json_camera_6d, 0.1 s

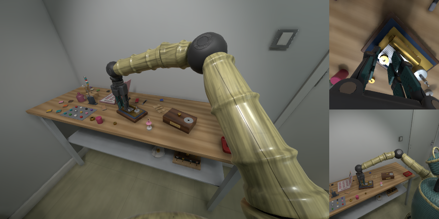R -275 -29 735, -1 82 58, 98 13 -16, 30. Head -2 35. Camera 468, 0 -82 -57
{"arm": {"position": [-0.275, -0.029, 0.735], "rotation": [0.205, -0.563, 0.801, 0.979, 0.127, -0.162], "gripper": 0.030}, "head": [-0.030, 0.608]}

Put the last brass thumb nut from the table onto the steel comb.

{"arm": {"position": [-0.275, -0.037, 0.730], "rotation": [0.171, -0.566, 0.806, 0.985, 0.107, -0.134], "gripper": 0.030}, "head": [-0.029, 0.608]}
